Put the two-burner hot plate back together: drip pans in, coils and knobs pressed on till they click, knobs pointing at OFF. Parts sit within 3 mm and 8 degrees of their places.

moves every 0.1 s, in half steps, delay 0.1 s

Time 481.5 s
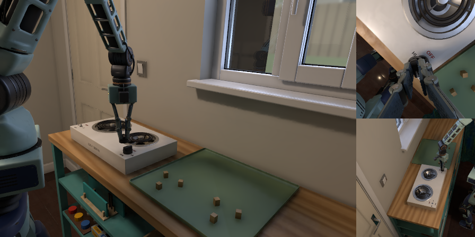C517 R448583462500600499589500546012e435452400

R427500575503430501500e527522539
R427500575501430502500
R426500573500428500500
R427500575502428499500
R426500573503430501500
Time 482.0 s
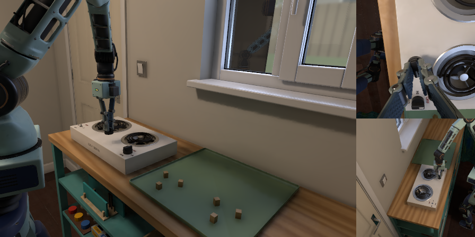C517 R430583480500600499546500589012e441457410

R428500572501430502500
R429500574500430500500
R427500575502430499500
R426500573503430501500e502550571
R428500572501430502500e497554571
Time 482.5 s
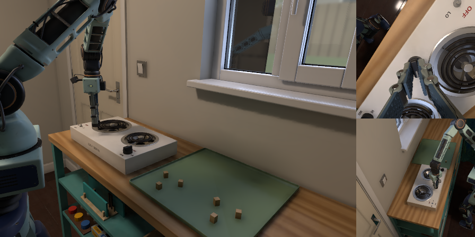C517 R410583500500600499480501598012e444468430

R428500572501430502500e485552573
R435502563502440499500e480544562
R448504550502452499500
R467514533503468501500
R486524515503486501500
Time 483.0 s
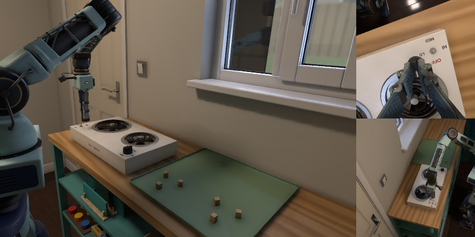C517 R392584517500600499430501571012e439484450

R497518503
hold
hold
R500500500500500500500
R499500503
